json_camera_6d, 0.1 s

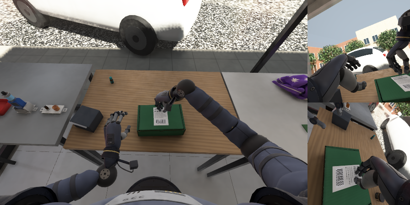R 46 38 701, 7 64 76, -80 -41 43, 8, tips 15 36 124, 21 59 125, 4 58 125, -12 59 122, -27 61 109. L -123 83 597, 25 -34 91, 23 93 28, 50, tips 15 -14 124, 21 -79 125, 4 -79 125, -13 -80 121, -27 -82 110. Base. Head 0 54. Camera 706, 0 -58 -81
{"right": {"position": [0.046, 0.038, 0.701], "rotation": [-0.590, 0.643, -0.489, -0.804, -0.414, 0.426], "gripper": 0.008, "thumb": [0.015, 0.036, 0.124], "index": [0.021, 0.059, 0.125], "middle": [0.004, 0.058, 0.125], "ring": [-0.012, 0.059, 0.122], "little": [-0.027, 0.061, 0.109]}, "left": {"position": [-0.123, 0.083, 0.597], "rotation": [0.940, -0.136, -0.314, 0.229, 0.931, 0.283], "gripper": 0.050, "thumb": [0.015, -0.014, 0.124], "index": [0.021, -0.079, 0.125], "middle": [0.004, -0.079, 0.125], "ring": [-0.013, -0.080, 0.121], "little": [-0.027, -0.082, 0.110]}, "base": [0.000, 0.000, 0.000], "head": [0.001, 0.950]}

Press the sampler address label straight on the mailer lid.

{"right": {"position": [0.046, 0.038, 0.702], "rotation": [-0.589, 0.642, -0.491, -0.805, -0.412, 0.427], "gripper": 0.008, "thumb": [0.014, 0.035, 0.124], "index": [0.021, 0.058, 0.125], "middle": [0.004, 0.058, 0.125], "ring": [-0.012, 0.059, 0.122], "little": [-0.027, 0.061, 0.109]}, "left": {"position": [-0.126, 0.082, 0.596], "rotation": [0.940, -0.137, -0.312, 0.230, 0.930, 0.286], "gripper": 0.051, "thumb": [0.015, -0.014, 0.124], "index": [0.021, -0.079, 0.125], "middle": [0.004, -0.079, 0.125], "ring": [-0.013, -0.080, 0.121], "little": [-0.027, -0.082, 0.110]}, "base": [0.000, 0.000, 0.000], "head": [0.000, 0.948]}
